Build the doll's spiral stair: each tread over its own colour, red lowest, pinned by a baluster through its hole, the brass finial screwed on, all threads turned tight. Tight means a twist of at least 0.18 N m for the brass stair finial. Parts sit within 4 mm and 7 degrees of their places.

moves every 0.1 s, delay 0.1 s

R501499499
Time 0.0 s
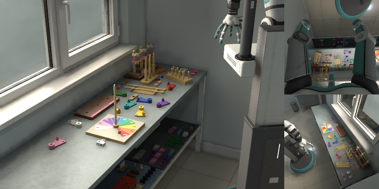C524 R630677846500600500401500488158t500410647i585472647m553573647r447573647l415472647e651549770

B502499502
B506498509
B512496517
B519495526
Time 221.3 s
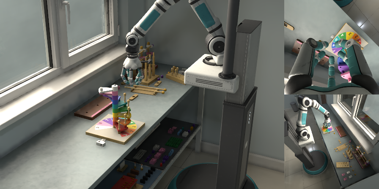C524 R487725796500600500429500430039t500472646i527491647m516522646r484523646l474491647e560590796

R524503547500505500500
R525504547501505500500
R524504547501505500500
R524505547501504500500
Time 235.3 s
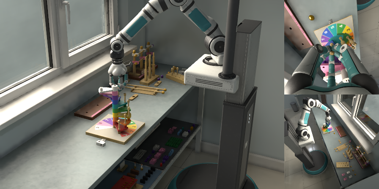C524 R465728776501600499480499402009t500489646i512496646m508511647r492511646l489496647e544602787

Rt500506497i492502496m496494497r504495497l508502496
Rt500501499i499500499m499499499r501499499l501500499
Rt500499500i501500500m501500500r500501500l499500500
hold
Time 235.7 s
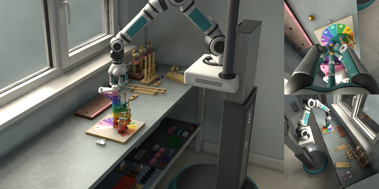C524 R465728776501600499480499402011t500488647i513496647m509512647r492511646l488496647e544602787

Rt500499500m500501500r500501500
Ri501500499m500501499r499501499l499500499
R501496501t500496499i504499499m502503499r497503499l496499499
R501489501t500492500i508497500m505506499r495506500l491497499
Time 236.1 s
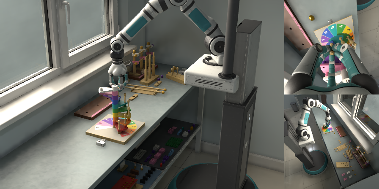C524 R465728776501600499480499402014t500486647i514495646m509513647r491513646l487496647e544601787

R503482505t500490500i510497500m506508500r494509501l489496500
R507479514500502500500t500490500i510497500m506508500r494509501l489496500
R513481525500504500500t500493500m503505501r496506501l493498501
R519488537500506500500r498502500
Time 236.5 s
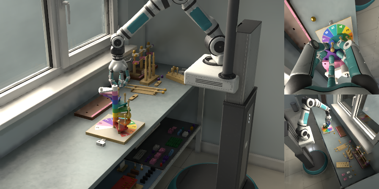C524 R467721780501600499478499402036t500475646i524492646m515521646r485521646l476492646e549597790

R524495546500507500500
R527499549500507500500i500500501
R527501549501508500500
R527503548501509500500
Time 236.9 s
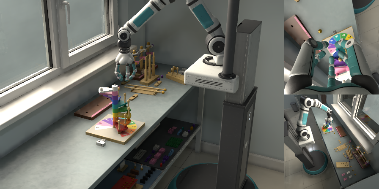C524 R477719800501600498468499405039t500472647i527491647m516522647r484522646l474492647e557592798

R527504548501509500500
R528505548501509499500
R528506548501509499500
R527506548501509500500
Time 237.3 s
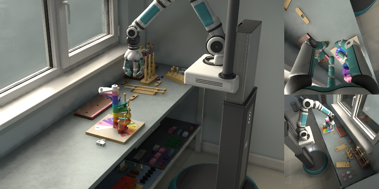C524 R489722821501600499455499411039t500472647i526492647m516522647r484522646l474492647e562590805

R527506548501509500500
R528506548500509500500
R528507547500510500500
R528508547501510500500
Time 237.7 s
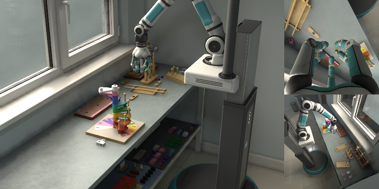C524 R500725842501600498443499418039t500472647i526492647m516522647r484522646l474492647e565590813

R527508548501509500500
R527508548501509500500
R527508548501509500500
R527508547501509500500
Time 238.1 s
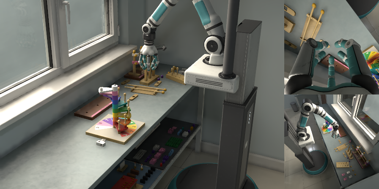C524 R512729863500600499432499427039t500472647i526492647m516522647r484522646l474492647e567592822

R527508547501509500500
R527509547501508499500
R528509547501508499500
R527510547501508500500
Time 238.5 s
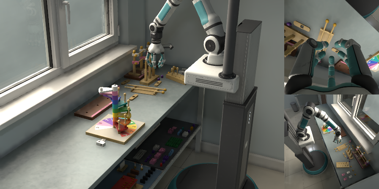C524 R523733884501600499423500436039t500472647i526492647m516522647r484522646l474492647e569596833

R527510546501507500500
R527510546501507500500
R527510547501507500500
R527510546501506500500
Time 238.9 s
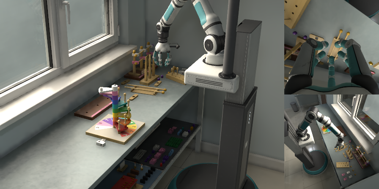C524 R535738904500600499416500445039t500472647i526492647m516522647r484522646l474492647e572603846

R527511546501506500500
R526512546501506500500
R526512546501505500500
R527513545501505500500
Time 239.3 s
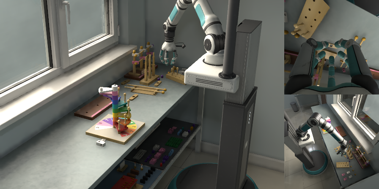C524 R545742923500600499412500452039t500472647i526492647m516522647r484522646l474492647e575610855

R526513544501505500500
R524514542501504500500
R522514537501503500500
R518514529501503500500
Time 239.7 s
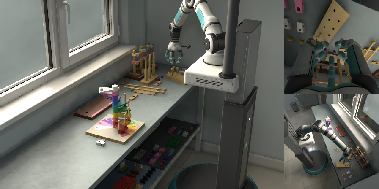C524 R557749945500600500409500459039t500472647i526492647m516522647r484522646l474492647e580625869

R512512520
R507509511501501500500
R503506504
hold
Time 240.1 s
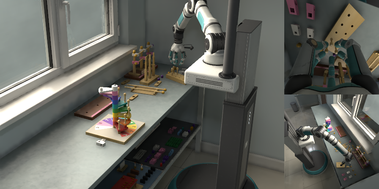C524 R562755953500600500408500461039t500472647i526492647m516522647r484522646l474492647e582632873

hold
hold
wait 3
R500499498
R499499497
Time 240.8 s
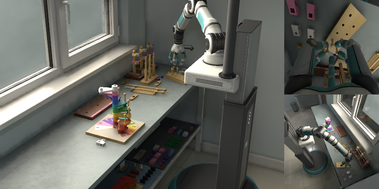C524 R562755953500600500408500461039t500472647i526492647m516522647r484522646l474492647e582632873

hold
hold
hold
R501503499t500503500i497501500m498497500r501499500l503501500
R501508498t500505500i494502500m497495500r503496500l505501500
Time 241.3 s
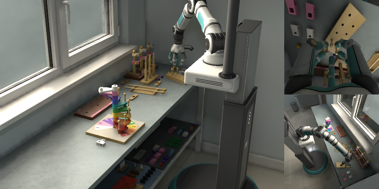C524 R562755952500600500408500461039t500472647i526492647m516522647r484522646l474492647e582632873

R501513498t500505500m497495500l505502500
R501516498t500505500i494502500m496495500r503496500l506502500
R501515498t500505500i494502500m496495500r503496500l506502500
R500510498t500505500i494502499m496495499r503496500l506502499
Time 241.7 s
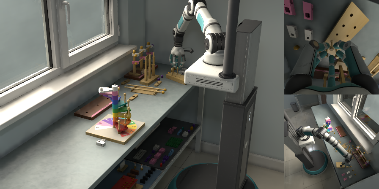C524 R562762952500600500408500461027t500479647i520494647m512517647r487518647l480494647e581636874

R500504498t500505500i494502499m496495499r503496500l506502499
R500500499500500500500t500505500i494502500m496495500r503496500l505502500
Rt500505500m497496500r503496500l505501500
Rt500505500i495502500m497495500r503496500l505501500
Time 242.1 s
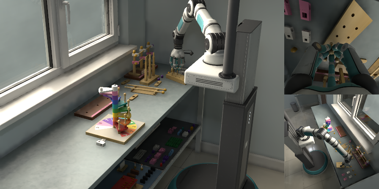C524 R562764952500600500408500461014t500485647i513496647m508511647r490514647l486496647e581637875

Rt500501500i499500499m499499499r503496500l501500499
R501498499r503495500
R501491499t500504498i493502497m496494497r503497498l507502497
R500481498t500508496i489504495m493491495r505494495l511504495
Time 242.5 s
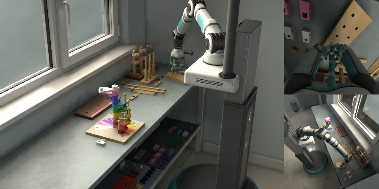C524 R562764952500600500408500461011t500486647i513496647m508511647r492511648l486496647e581637875

R498470494t500512494i485505492m491487492r507490492l515505492
R496464488500499500500
R492462476500497500500l515504492
R487465464499496500500t500510495
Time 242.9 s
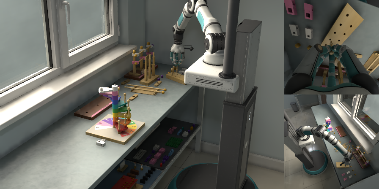C524 R561751948500600500408500460009t500488647i511497647m506510647r493511647l487496647e581624868

R483469457499495500500
R481474454500493500500
R480478453500492500500
R479480452499492500500
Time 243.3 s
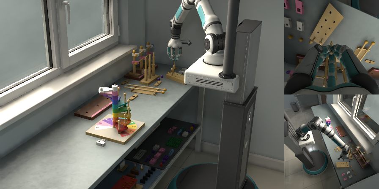C524 R553738930500600501412500452009t500488647i511497647m506510647r493511647l487496648e579608855

R478481452499492500500
R477482452499491500500
R477484452499490500500m493487492r506489493l515503492
R477485452500490500500
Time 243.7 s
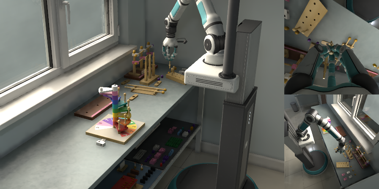C524 R543731909500600500419500441009t500488647i511497647m506510647r493511647l487496648e576597841

R476485452500489500500
R475486452499488500500
R475487453499488500500
R475488453499488500500
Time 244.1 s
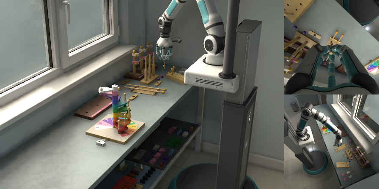C524 R532725888501600500431501428009t500487647i511497647m507510647r493510647l487496648e575591827

R474488453499487500500
R473488454499486501500
R473488454499485501500
R473489454499485500500
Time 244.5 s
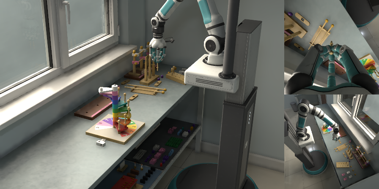C524 R520720868500600500447501415009t500487647i511497647m507510647r493510647l487496648e575587816

R472490454499486500500
R472490455499486501500
R472490455499485501500t500510494i486503492r505489492l515503491
R471490455500485500500
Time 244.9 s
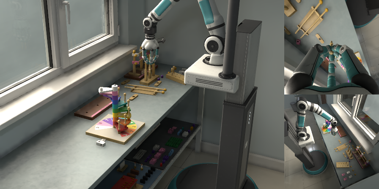C524 R507715847501600500467500406009t500487647i511497647m507510647r493510647l487496648e574586809

R470491455500485500500
R471492456499486501500
R471492456499486501500
R470492456499487500500
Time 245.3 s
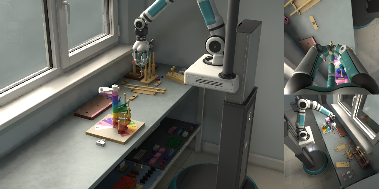C524 R495712830501600501486501401008t500487647i511496647m507509647r492510646l487496647e571586804

R469492456499487500500
R469493457499488501500
R469494457499488501500m494488492r505490494
R468494458499489500500
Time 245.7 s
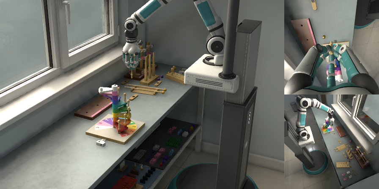C524 R480709808501600501508501400008t500487647i511496647m507509647r492510646l487496647e562589798

R468495457499490500500
R468497457499490501500
R470498459499491501500
R472500463500492501500
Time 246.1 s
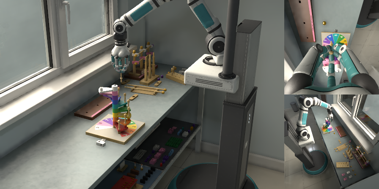C524 R465708789501600500524500403008t500487647i511496647m507509647r492510646l487496647e552595791

R477503469500494501500
R483505476499496501500
R492505485499497500500
R498505492
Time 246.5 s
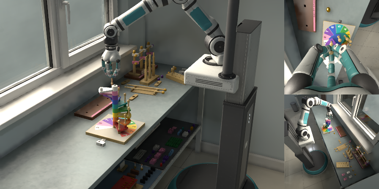C524 R455710776501600500532500405008t500487647i511496647m507509647r492510646l487496647e545600787

R500503496500499501500
hold
hold
hold
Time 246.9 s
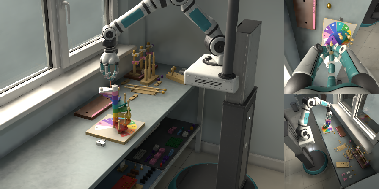C524 R455711774500600500533500406008t500487647i511496647m507509647r492510646l487496647e545601786

hold
Rt500511494m494488493r504490495l516503491
R502499502
R503499503
hold
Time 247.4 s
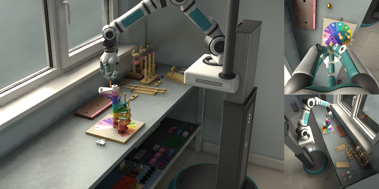C524 R455711775500600500533500406009t500487647i511496647m507509647r492510647l487496647e545601787

hold
R501499500
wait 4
R502499500
R504501500
